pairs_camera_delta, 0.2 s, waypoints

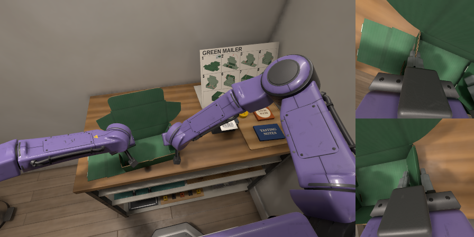R -29 87 763, -17 13 98, 96 -21 19, 32. L -231 124 723, -20 30 93, 88 -36 30, 2. Base. Head -12 52. Camera 1478, 0 -62 -79

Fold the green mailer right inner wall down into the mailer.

R: position x=+6 y=+4 z=+11 rotation rx=+0.6 ry=+0.7 rz=-0.4 grip=-9 | L: position x=+0 y=+5 z=+6 rotation rx=-1.7 ry=+0.5 rz=-0.2 grip=-2 | base forward=+0 left=+0 turn_left=+0.0
